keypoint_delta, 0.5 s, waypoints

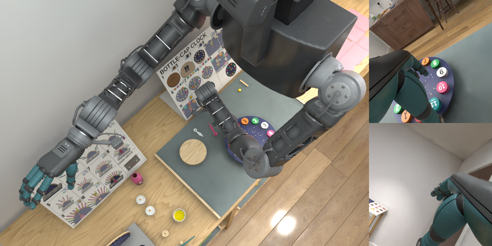R -382 790 180, -40 67 -62, -44 -74 -52, 96, tips 15 -12 123, 21 106 124, 4 106 125, -13 107 122. L 70 1317 550, 0 100 0, -78 0 62, 68, tips 15 10 124, 15 -103 125, 6 -43 74, -10 -40 66. Base. Camera 1439, -7 91 41, 100 8 0

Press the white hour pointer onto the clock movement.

R500500500t500500500i500500500r500500500 L479515509508500471492500529t500486499i500516496m500500500r500500499
